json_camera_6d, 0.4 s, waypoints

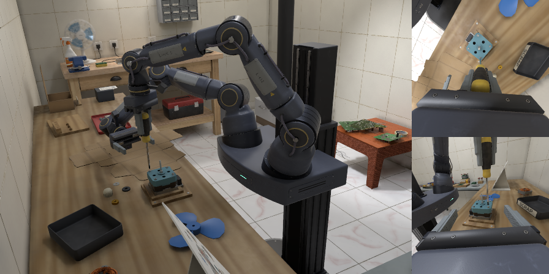R -251 33 1289, 65 32 -69, -76 29 -59, 110. L -202 -27 1150, 5 92 38, -51 35 -78, 29. Base. Camera 640, -5 -92 -38
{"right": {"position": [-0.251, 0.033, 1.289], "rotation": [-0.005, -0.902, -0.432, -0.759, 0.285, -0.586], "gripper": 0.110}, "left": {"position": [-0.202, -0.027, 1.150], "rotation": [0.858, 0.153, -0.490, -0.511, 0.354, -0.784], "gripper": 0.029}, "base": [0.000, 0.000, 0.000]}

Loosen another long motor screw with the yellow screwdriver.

{"right": {"position": [-0.251, 0.033, 1.289], "rotation": [-0.005, -0.902, -0.432, -0.759, 0.285, -0.586], "gripper": 0.110}, "left": {"position": [-0.202, -0.027, 1.148], "rotation": [0.105, 0.378, -0.920, -0.993, 0.088, -0.077], "gripper": 0.000}, "base": [0.000, 0.000, 0.000]}
